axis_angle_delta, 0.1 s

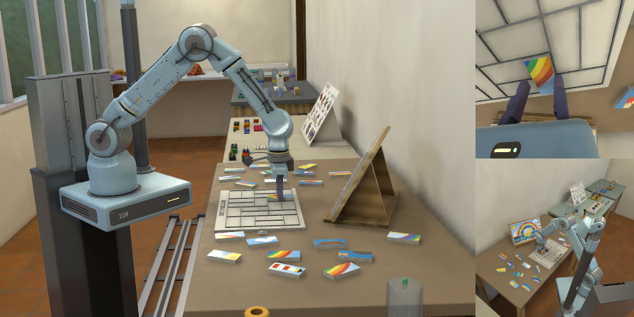R 473 314 36, 0 0 -100, -72 70 0, 41. Base. Camera 1537 -822 532, -71 65 -25, 68 73 -4

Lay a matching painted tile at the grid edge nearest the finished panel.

position: -0.6 0.7 1.8; rotation: 0.01 -0.01 1.00 0.7
base: 0.0 0.0 0.0
